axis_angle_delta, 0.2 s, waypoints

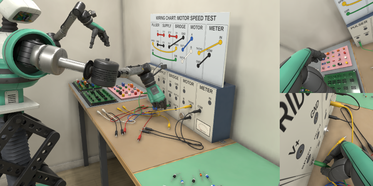R 583 -435 60, 51 11 -85, -38 -86 -34, 0, tips 14 37 124, 16 56 126, 7 45 63, -11 43 56, -22 41 51. L 488 -39 354, 0 0 -100, -100 0 0, 96, tips 15 12 123, 21 -106 124, 4 -106 125, -13 -107 122, -28 -104 102. Base. Camera -320 -1164 510, 67 67 -31, 70 -71 -1

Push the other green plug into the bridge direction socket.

right position: -0.1 0.0 0.1; rotation: 0.22 0.61 0.77 4.5; thumb: 0.0 -0.1 0.0; index: 0.0 0.1 0.0; middle: 0.0 0.0 0.1; ring: 0.1 0.0 -0.1; little: 0.1 -0.1 0.1
left position: 0.1 0.0 0.0
base: 0.0 0.0 0.0
